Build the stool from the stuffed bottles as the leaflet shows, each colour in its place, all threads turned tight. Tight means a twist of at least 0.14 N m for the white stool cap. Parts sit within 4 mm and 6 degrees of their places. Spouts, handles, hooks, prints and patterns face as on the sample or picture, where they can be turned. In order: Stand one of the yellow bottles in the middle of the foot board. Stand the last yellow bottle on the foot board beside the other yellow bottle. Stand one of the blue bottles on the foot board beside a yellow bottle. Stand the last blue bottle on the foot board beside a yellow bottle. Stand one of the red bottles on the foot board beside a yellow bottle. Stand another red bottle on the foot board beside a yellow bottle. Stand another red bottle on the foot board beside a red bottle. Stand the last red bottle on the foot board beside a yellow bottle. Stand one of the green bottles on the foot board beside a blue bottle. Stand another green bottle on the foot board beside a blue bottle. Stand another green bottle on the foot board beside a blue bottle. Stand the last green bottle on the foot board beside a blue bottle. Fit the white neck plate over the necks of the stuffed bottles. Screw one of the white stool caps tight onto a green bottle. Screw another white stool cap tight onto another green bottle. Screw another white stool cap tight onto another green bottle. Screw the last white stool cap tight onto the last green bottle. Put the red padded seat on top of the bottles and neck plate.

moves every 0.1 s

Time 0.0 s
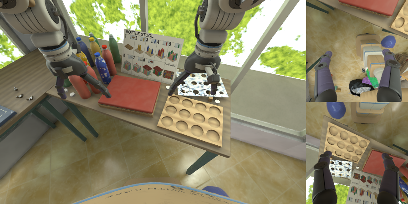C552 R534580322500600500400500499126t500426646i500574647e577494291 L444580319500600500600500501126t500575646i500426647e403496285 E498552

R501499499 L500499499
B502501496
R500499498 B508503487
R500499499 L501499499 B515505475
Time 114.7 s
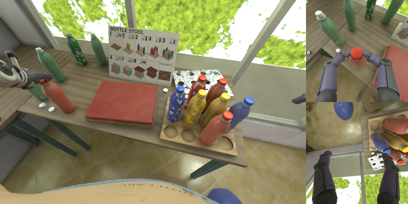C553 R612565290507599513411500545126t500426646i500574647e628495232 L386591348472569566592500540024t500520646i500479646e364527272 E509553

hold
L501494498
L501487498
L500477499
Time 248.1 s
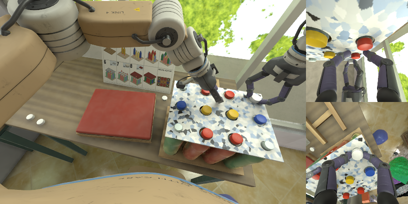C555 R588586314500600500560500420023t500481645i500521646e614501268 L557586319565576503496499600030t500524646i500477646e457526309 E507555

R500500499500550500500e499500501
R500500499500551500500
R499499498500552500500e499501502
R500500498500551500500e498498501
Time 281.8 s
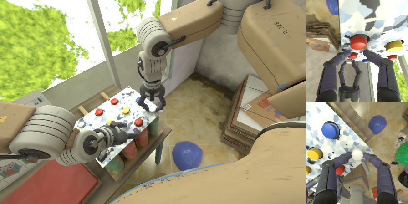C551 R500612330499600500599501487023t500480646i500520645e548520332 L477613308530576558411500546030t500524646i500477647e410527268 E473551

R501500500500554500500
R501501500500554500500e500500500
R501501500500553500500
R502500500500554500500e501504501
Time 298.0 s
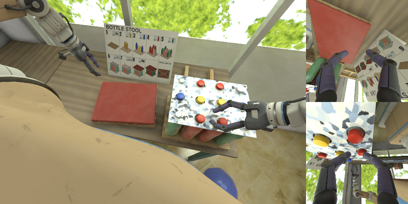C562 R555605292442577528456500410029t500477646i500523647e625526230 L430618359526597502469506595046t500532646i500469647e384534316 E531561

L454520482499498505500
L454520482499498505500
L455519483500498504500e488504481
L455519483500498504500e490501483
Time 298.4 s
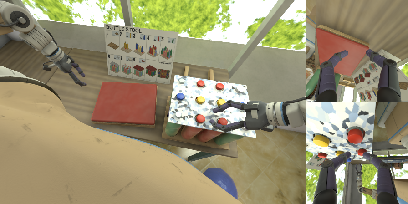C562 R556605292442577528455500410029t500477646i500523647e625526230 L410628352520598502466505594046t500532646i500469647e377539306 E531561

L454519483499498505500
L454519483499497505500
L454519483500497505500
L455519483500498505500
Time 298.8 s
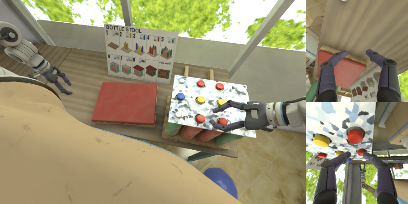C562 R556605292442577528455500410029t500477646i500523647e625526230 L389637345514599501462504593046t500532646i500469647e374539299 E531561

L454520482500498505500
L455519483500497505500
L455519483500497505500e502493506
L455519483500498505500e504493514
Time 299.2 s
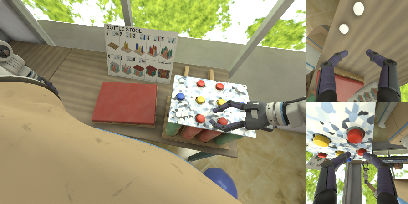C561 R556605292442577529455500411029t500477646i500523647e625526230 L371646340508600501459503591046t500532646i500469647e374538299 E531561

L455519483500498505500e507498517
L461516486500498504500e509502518
L466513488501498504500e511507519
L474510490501498503500
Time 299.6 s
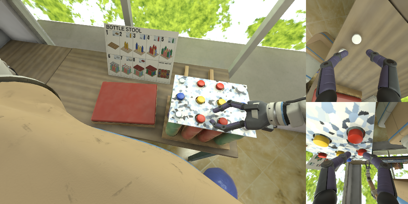C562 R556605292442577529455500411029t500477646i500523647e625526230 L351654333501600500456500590046t500532646i500469647e378539306 E531561

L482506493
L491504494
L497501497
hold
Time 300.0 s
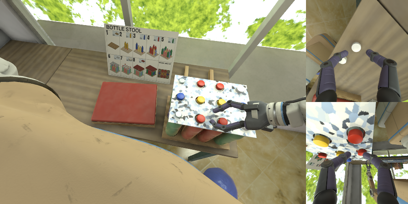C562 R556605292442577528455500411029t500477646i500523647e625526230 L347656332501600500456500590046t500532646i500469647e380542310 E531561

hold
L501498499500500501500
hold
hold
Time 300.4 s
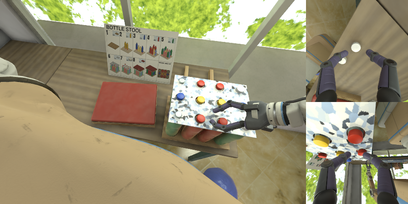C561 R556605292442577528455500411029t500477646i500523647e625526230 L347656332500600500456500590046t500532646i500469647e380542310 E531561

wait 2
R501499498
R502499498 L502497499
L503497499
R501499498
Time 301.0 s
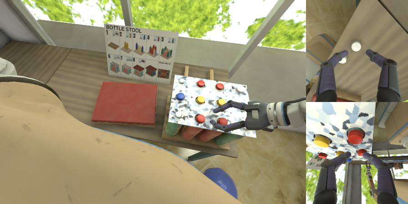C561 R556605292442577528455500410029t500477646i500523647e625526230 L348656332500600500456500590046t500532646i500469647e380541310 E531561

hold
hold
L499503499
L499508498
L500512498
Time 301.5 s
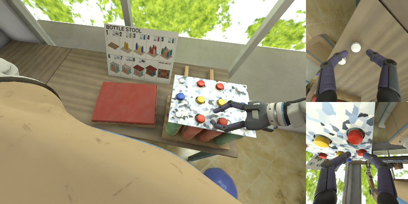C561 R556605292442577528455500411029t500477646i500523647e625526229 L347658332500600500456500590046t500532646i500469647e382544312 E531561

L500515498t500495500i500505500
L500514498
L501509498t500495500i500505500
L501504498t500495500i500505500
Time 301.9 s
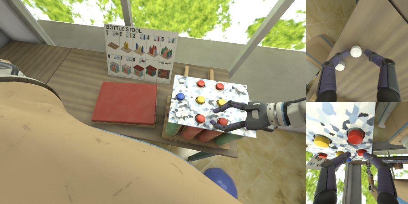C562 R556605292443577528455500411029t500477646i500523647e626526229 L347665331500600500455500590036t500527646i500474647e384553312 E531561

Lt500495500i500505500
Lt500495500i500505500
Lt500495500i500505500
Lt500498500i500502500
Lt500493498i500511497
Lt500487494i500522491
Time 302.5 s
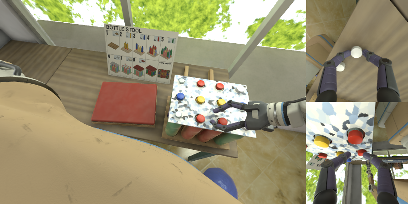C561 R556605292442577528455500411029t500477646i500523647e625526230 L347665331500600500456500590026t500521646i500477647e384554312 E531561

Lt500481492i500530487
hold
hold
L506495500501499500500t500481492e497489501
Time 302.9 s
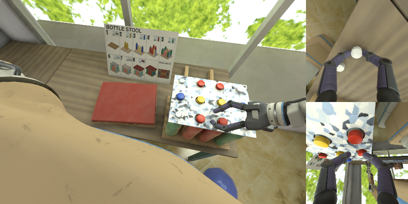C561 R556605292442577528455500410029t500477646i500523647e625526229 L347665331500600500456500590023t500520645i500479646e384554312 E531561

L512491503501498500500e494479501
L523485507500496500500e491471498
L534481509499494500500
L543476511499494500500
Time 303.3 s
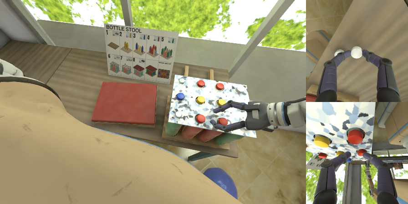C562 R556605292442577528455500410029t500477646i500523647e626526229 L357660335500600501450499587023t500519645i500479646e380541310 E531561

L546474512499494500500
L546473513499493500500
L546473513500492500500
L545474513500492499500
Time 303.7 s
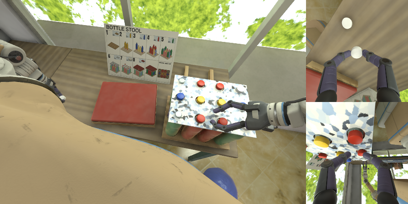C561 R556605292442577528455500410029t500477646i500523647e625526229 L375650340500600501443499582023t500519645i500479646e377534305 E531561

L545475513499493499500
L546474513499493500500
L546474513499492500500
L545475513500492500500
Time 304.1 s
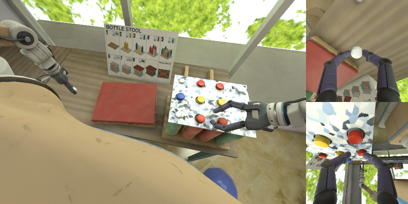C562 R556605292442577528455500411029t500477646i500523647e625526229 L397638347500600501433500574023t500519645i500479646e378534308 E531561

L546474513500493500500
L546474513499493499500
L546474513499492499500
L546474513500492500500
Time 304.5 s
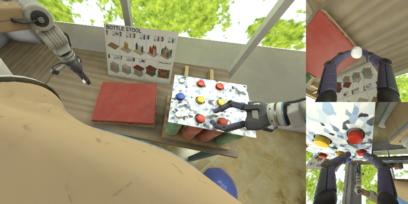C562 R556605292443577528455500411029t500477646i500523647e625526229 L417626353500600500425500566023t500519645i500479646e384536316 E531561

L546475513500493500500
L546475513499493500500e530494531
L546475513499493500500e534483531
L545473513500493500500e536478527
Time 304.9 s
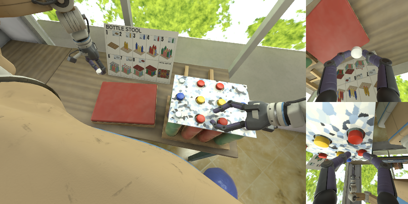C562 R556605291443577528455500411029t500477646i500523647e625526229 L437616359500600500418500557023t500519645i500479646e397533329 E531561

L545474511500492500500e538478524
L544477505500492500500e538479520
L544480499500493500500e535476515
L542484491500493499500e533473510
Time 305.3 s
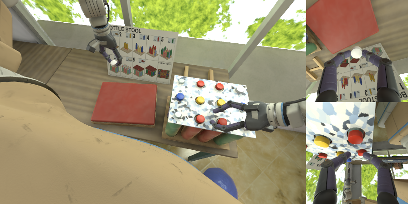C562 R556605291442577528455500411029t500477646i500523647e625526229 L457606362500600500412500547023t500519645i500479646e412523337 E531561

L541487484500493499500e532475507
L539491475500493500500e532477505
L538495467500493500500e532483504
L537496462500493499500e531489503
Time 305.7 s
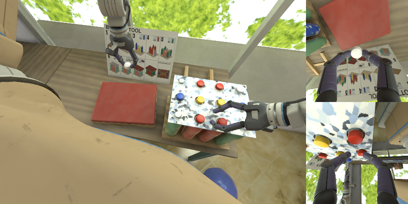C562 R556605291442577528455500410029t500477646i500523647e625526229 L474603352499600501407499538023t500519645i500479646e426513339 E531561

L536498460500492499500
L536499459499492499500
L536499459499493499500
L535499460499493499500
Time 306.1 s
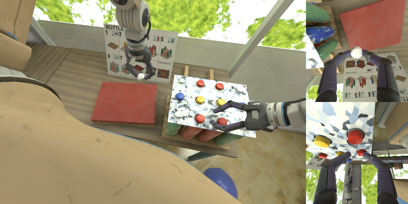C562 R556605291442577528455500410029t500477646i500523647e625526229 L490602335500600501404500527023t500519645i500479646e441511340 E531561

L536499458499492500500
L536499459500492500500e548498492
L535499459500493499500e546497488
L536499459499493499500
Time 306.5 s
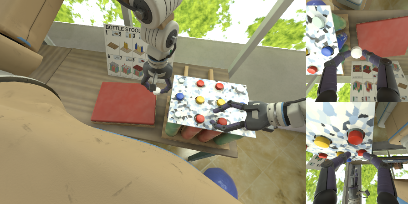C562 R556605291442577528455500410029t500477646i500523647e624526229 L506603316500600501401499516023t500519645i500479646e462510336 E531561

L535498460499492499500
L532499462500493499500
L527499467500494499500
L520499476499495500500
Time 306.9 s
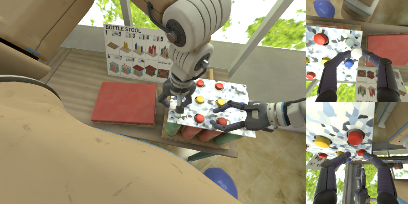C561 R555605291442577529455500410029t500477646i500523647e624526230 L520602300500600501400500505023t500519645i500479646e480512328 E531561

L512499485
L504499494500499499500
hold
hold
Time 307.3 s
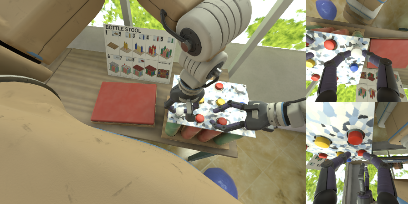C561 R555605291442577529455500411029t500477646i500523647e624526230 L523602296500600500400500503023t500519645i500479646e484512325 E531561

hold
L499499499
hold
R499502499 L498500499500497500500
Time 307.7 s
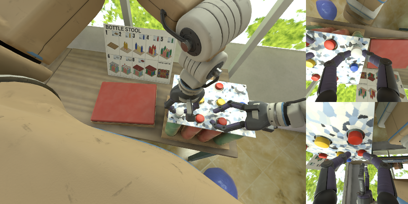C561 R555605291442577529455500410029t500477646i500523647e624526230 L524602296500600500400500503023t500519645i500479646e484512325 E531561

R498507499 L498501500500490500500
R498510500 L498503500500483500500e501502500
R499510500 L498506500500476500500e501496498
R499507500 L498507499500478499500e502499498
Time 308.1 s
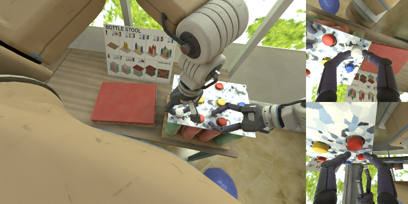C561 R556609291442577528455500410029t500477646i500523647e624529230 L523605296500600500402500478023t500519645i500479646e484512325 E531561

R499505499 L498506499500488499500
R499505498 L498506499500496500500
L498506500
L499504501
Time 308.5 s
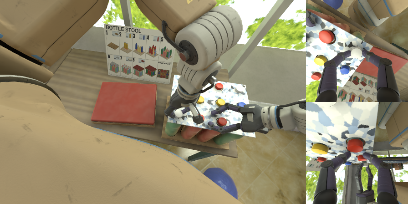C561 R556610292442576529455500410029t500477646i500523646e624530230 L523608296500600500406500467023t500519645i500479646e485514325 E531561

L499501500
hold
hold
Rt500499501i500501501
hold
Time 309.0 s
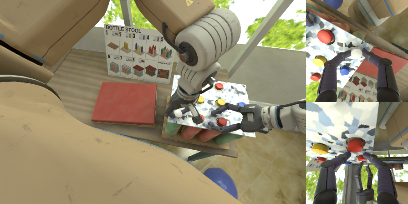C561 R556610292442576529455500410029t500477646i500523646e624530230 L523609297500600500406500467023t500520645i500480646e485515325 E531561

L499499499500503500500
R499506498 L499499500500521500500t500479491i500530487
L499500500500541500500
R499507498499500499500 L499500500500550500500e501492496
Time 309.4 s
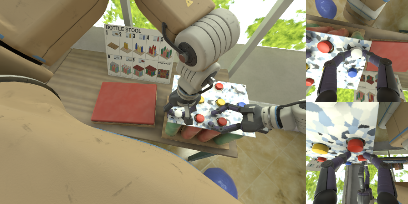C561 R556610292442576529455501410029t500477646i500523646e625530230 L523609297500600500400500509023t500520645i500480646e486514325 E531561

L499500500500550500500
R499508498 L499500499500550500500
Rt500498501 L499499500500550500500
L499500500500551500500e502491494
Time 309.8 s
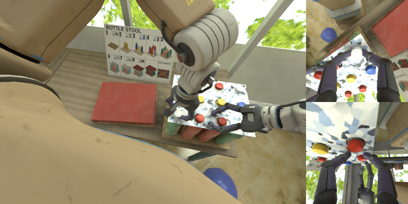C561 R556610292442576530455501410029t500477646i500523646e625530230 L524609297500600500434500575023t500520645i500480646e486511324 E531561

L499500499500550500500
L499500499500551500500
L499500500500550500500
Ri500501502 L499500499501551500500e502490493
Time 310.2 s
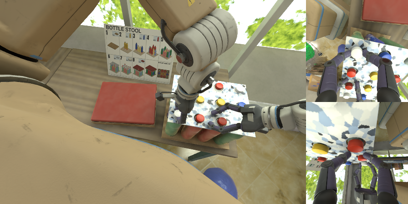C561 R556610292442576530455501410029t500477646i500523646e625530230 L524609297500600500495500600023t500520645i500480646e486507321 E531561

L499500499501552500500
Rt500497501 L499500499500551500500
L499500499500550500500
L499500499500550500500e503492492
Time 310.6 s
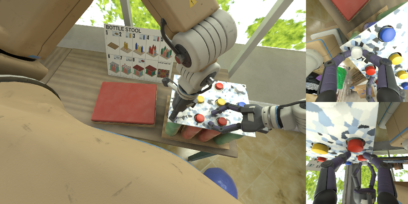C561 R556610292442576529456500410029t500477646i500523646e625530230 L524609297500600500573500568023t500520645i500480646e487503318 E531561

L499500499500550500500
L499500499500551500500
L499500500500551500500e501500498
Re499501504 L499500499500551500500
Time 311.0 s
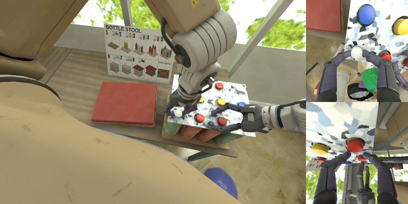C561 R556609292442576529456500410029t500476646i500522646e625530231 L524609297500600500600500497023t500519645i500480646e488500316 E531561

L499500499500551500500e501499498
Ri500502502 L499500499500550499500e500503503
L498500499500550499500
L498500500500551500500e500503502
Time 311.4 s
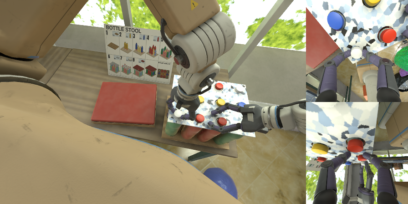C561 R556610292441576529456500410029t500476646i500522647e624529231 L524609297500600500570500428023t500519645i500479646e488500315 E531561

Ri500503502 L499500499501551500500
L499500499500551500500e500500500
L498500500500551500500e499503503
L498500500500550500500
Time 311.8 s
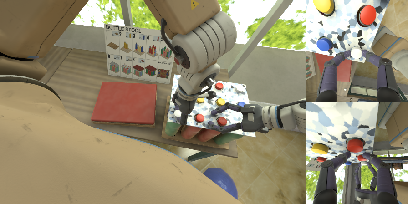C561 R556610292441576529456500410029t500476646i500522647e624529231 L524609297500600501499501400023t500519645i500479646e488500316 E531561

L499500500500551500500t500484494i500524491
L499500500500550500500t500495498i500508498
L499500500500547500500t500501500i500499500
L499499500500529500500t500503500i500497500
